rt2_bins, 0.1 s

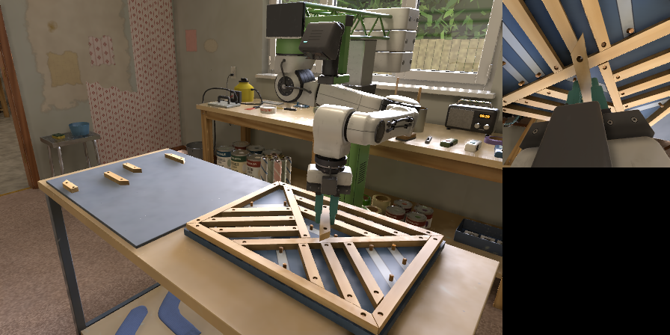R 683 351 83, 0 -1 -100, 52 -86 1, 21. Base. Camera 1324 698 468, -69 -63 -35, -67 74 0

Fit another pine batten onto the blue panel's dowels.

0 128 151 127 128 128 140 255 128 128 128
